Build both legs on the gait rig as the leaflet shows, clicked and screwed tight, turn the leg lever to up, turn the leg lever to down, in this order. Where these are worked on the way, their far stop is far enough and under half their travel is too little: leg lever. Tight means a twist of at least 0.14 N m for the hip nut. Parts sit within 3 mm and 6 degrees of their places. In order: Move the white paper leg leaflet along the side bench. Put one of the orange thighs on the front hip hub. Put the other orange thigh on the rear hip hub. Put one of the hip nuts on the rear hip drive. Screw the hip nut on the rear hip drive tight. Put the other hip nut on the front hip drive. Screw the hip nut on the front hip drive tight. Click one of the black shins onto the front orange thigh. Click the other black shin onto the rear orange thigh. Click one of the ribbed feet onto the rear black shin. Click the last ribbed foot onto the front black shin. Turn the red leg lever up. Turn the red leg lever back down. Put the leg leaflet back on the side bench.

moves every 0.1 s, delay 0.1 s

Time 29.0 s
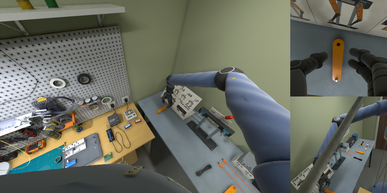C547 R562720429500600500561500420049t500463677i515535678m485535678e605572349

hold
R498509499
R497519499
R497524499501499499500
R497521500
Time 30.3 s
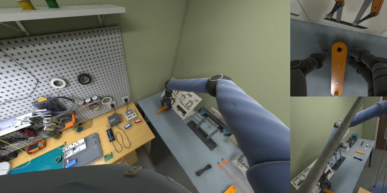C547 R561734430501600500561500421049t500463677i515535678m485535678e599582349

Rt500501499
R499502499t500501500
R499500499
Rm500500501
hold
R499500498m500499501
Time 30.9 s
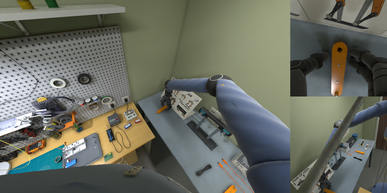C547 R561734429501600500561500421049t500464677i515535678m485536678e599582349

hold
Rt500504500i500496500m500496500
Rt500505500m500495500
Rt500505500i500495500
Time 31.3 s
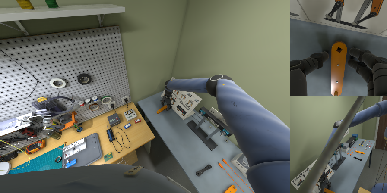C547 R561734429501600500561500421046t500466677i515534678m485534678e599582349

Rt500505500i500495500m500495500
Rt500505500m500495500
Rt500505500i500496500m500495500
Rt500501500i500501500m500495500
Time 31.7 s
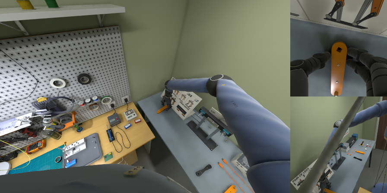C547 R561734429501600500561500421037t500470677i515530678m485530678e599582349

Rt500506498i500496499m500496499
Rt500518494i500487496m500488496
Rt500529488i500478493m500479493
R498499499t500531486i500475491m500476491
R498493499
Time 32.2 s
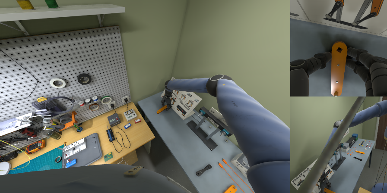C547 R561734429501600500561500421032t500473676i515528678m485528678e599582349

R498487498m500476491
R497480493t500529487i500475491
R495477485
R492478474
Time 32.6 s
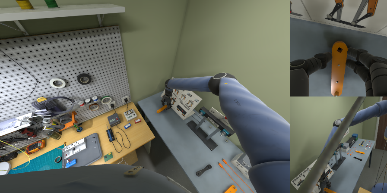C547 R561730428501600501561500421032t500474676i515528678m485528677e602578348

R489482466
R489486467
R491489474
R494493486
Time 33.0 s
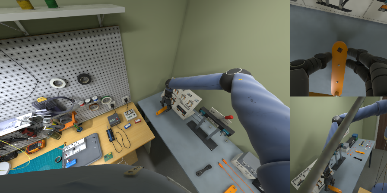C547 R557722416501600501561501421032t500474676i515528677m485528677e612571346

hold
hold
hold
hold
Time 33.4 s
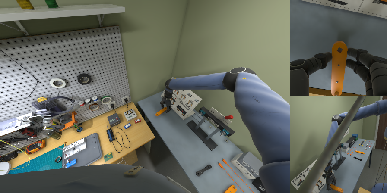C547 R556721413501600501561500421032t500474676i515528677m485528677e614570345

hold
B497500498
R499499499 B489501490
B477503478
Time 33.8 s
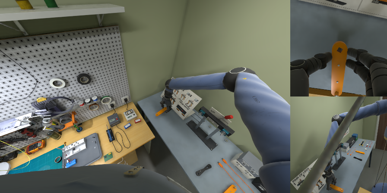C547 R556721412501600500561500421032t500474676i515528677m485528677e613570345

B465504467
B454505457
B445507449
B439508443
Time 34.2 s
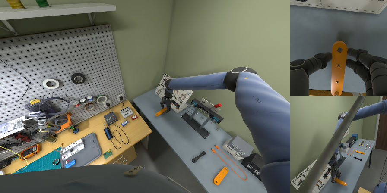C547 R556721411501600500561500421032t500474676i515528677m485528677e613569349

B435509439
B434509437
B435509438
R499499500 B439508443
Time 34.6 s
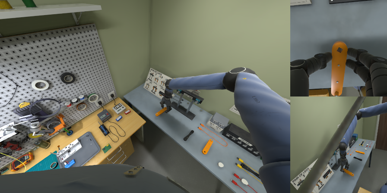C547 R556721413501600501561500421032t500474676i515528677m485528677e613570346

B445507449
B453506456
B464504466
B476503478
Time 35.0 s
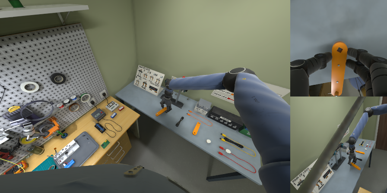C546 R556721414500600501561500421032t500474676i515528677m485528677e613571350

B489501490
hold
hold
hold
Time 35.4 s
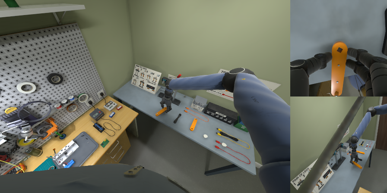C547 R556721414500600500561500421032t500474676i515528677m485528677e613571346

R499496497500500500500
hold
R498497498
hold
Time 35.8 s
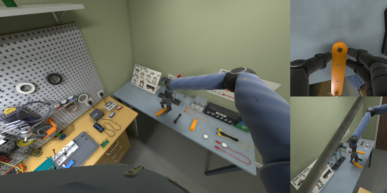C547 R556721413500600500561500421032t500474676i515528677m485528677e614570345

hold
hold
hold
R498497499502498497500
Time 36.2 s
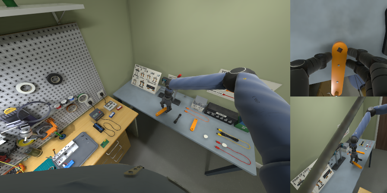C547 R556721413500600500561500421032t500474676i515528677m485528677e614570345

R498495500504496494500
R497493503507495491500e492500503
R496491505508494489500e491504503
R496489508509493487500e484500506
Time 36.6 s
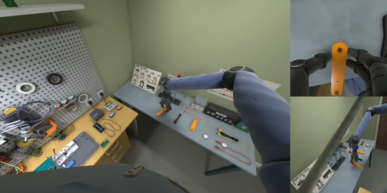C547 R556719414511599509566499425032t500474676i515528677m485528677e611569347

R495486510511493486500e477493510
R496485512512493485500t500528488i500474491m500475491
R496485513512494485500
R496485515512494486500e475500508
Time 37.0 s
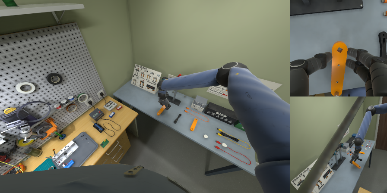C547 R555713420528592527573497432032t500474676i515528678m485528677e602564350

R497486515512494486500e480509505
R497487515512493486500e478511505
R497488514513494486500e477512505
R497488515513494486500e481517503
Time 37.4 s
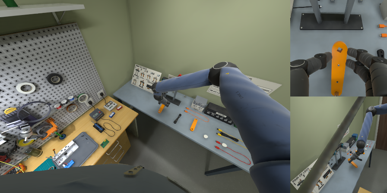C547 R555708427541580545578494438032t500474676i515528678m485528677e594567352

R497488515513493486500e478516503
R497488516513493486500e474512504
R496488515513493486500e476515503
R496489515513493486500e482522500
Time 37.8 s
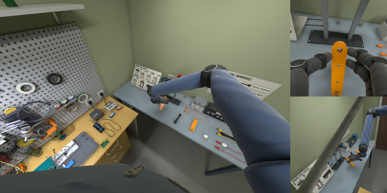C547 R554703434549561562583489445032t500474676i515528678m485528677e586572354

R495488515513493486500e486526498
R495487515513493486500e487527497
R492486514513493486500e487527497
R490484513512493485500e487529495
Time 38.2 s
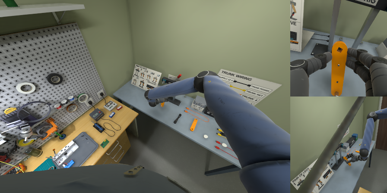C547 R552697441552540576585483451032t500474676i515528678m485528677e581582353

R488481513512494484500e488528496
R486478512511495483500e490533493
R483474511510496483500e492534491
R484473509508498483500e494534490
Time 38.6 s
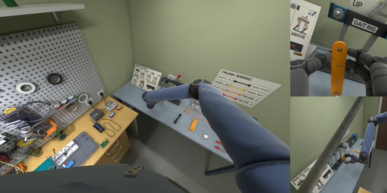C547 R548690446552520583584472454032t500474676i515528678m485528677e579591351

R486474509507499484500e494528490
R493481509505501486500e491516495
R497487508503501489500e487504500
R499492504502500493500e487496503
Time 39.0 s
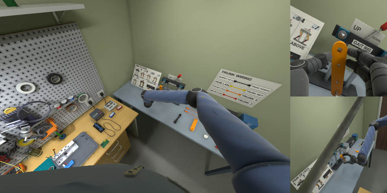C547 R544680451555503584576458451032t500474676i515528678m485528677e577604346

Re492495503
R499498498501500499500
hold
R499498498
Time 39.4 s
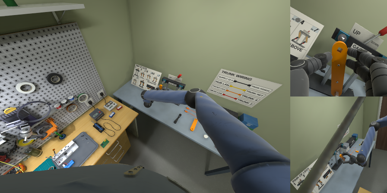C547 R544679452555500584575456451032t500474676i515528678m485528677e576604346

hold
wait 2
R499498497
hold
hold
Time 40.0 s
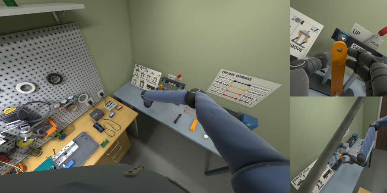C547 R544679451555500584575456451032t500474676i515528678m485528677e576604346

hold
R500494501e500488505
R502489505500500499500e503481507
R505487507e503478508
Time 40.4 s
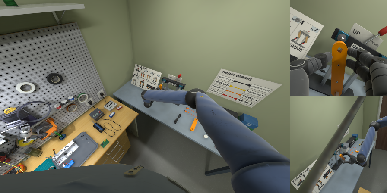C547 R544679452555500584575456451032t500474676i515528678m485528677e577604346

R505489507e499479509
R505492508e496480508
R504494508e494482507
R504497507e494484507
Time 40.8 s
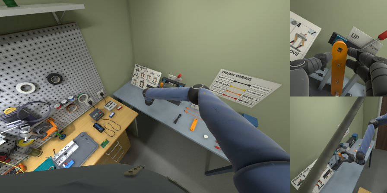C547 R546675456555499584575456451032t500474676i515528678m485528677e579597349

R504497507e495485507
R505499506e495487505
R504500505e496490504
R503499504
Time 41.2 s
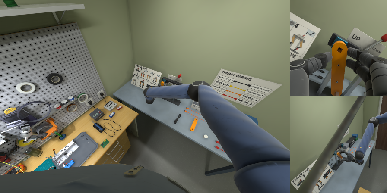C547 R549675459555499584575456451032t500474676i515528678m485528677e578593350

R502498503
R501498502
hold
R498499498499500500500
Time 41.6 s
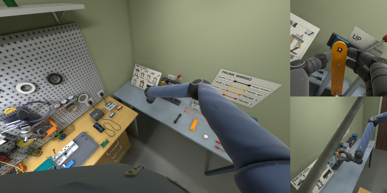C547 R550675461555499584575456451032t500474676i515528678m485528677e578591351

R498499498
hold
R499498499
R501498502
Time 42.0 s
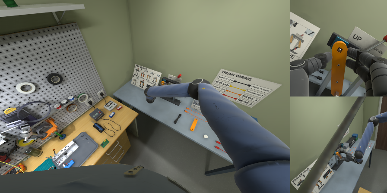C547 R550675461555500584575455451032t500474676i515528678m485528677e578591351

R503498505
R503498505
R502498504
R503498505
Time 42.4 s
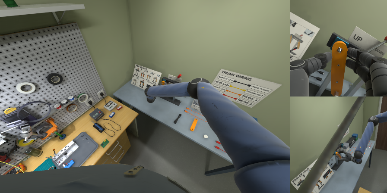C547 R551675463555500584575455451032t500474676i515528677m485527677e577589351

R504498506
R504498506
R504498506t500530487i500476492m500476492
hold
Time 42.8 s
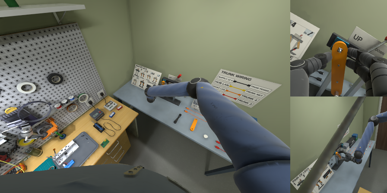C546 R551675464555500584575455451032t500474675i515528677m485528677e576589352

hold
R501498502
R499498499
R498498496
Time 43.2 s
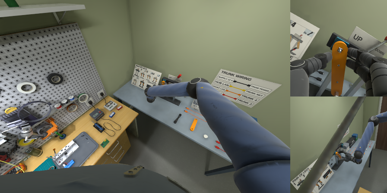C547 R551675463555500583575455451032t500474675i515528677m485528677e576590352

R497498494
hold
R496498495
hold
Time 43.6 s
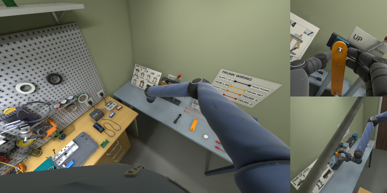C547 R551675462555500583575455451032t500473676i515528677m485527677e577590351

hold
Rt500516495i500488497m500488497
Rt500501500i500500501m500500501
Rt500499500i500502500m500502500
Rt500498499i500503499m500503499
Rt500497499i500503499m500503499
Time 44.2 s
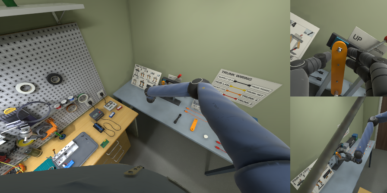C547 R551675462555500584575455451036t500471677i515530678m485529678e577590351

Rt500494500i500505500m500505500
Rt500494500
Ri500502501
Ri500501500
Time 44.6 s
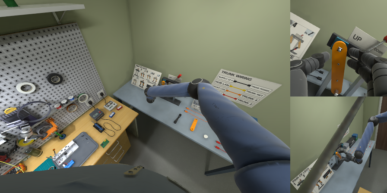C547 R550675462555500584575455451045t500466676i515534678m485533678e577590351

hold
R497498495
R493499490
R489499483
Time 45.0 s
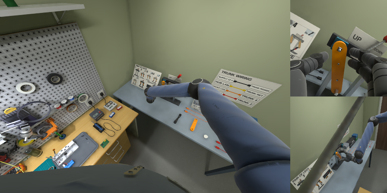C547 R550675461555500584575455451048t500464676i515535678m485534678e578590351

R486500476501500502500
R493501473501499507500
R506505472501498513500
R522509471502499517500
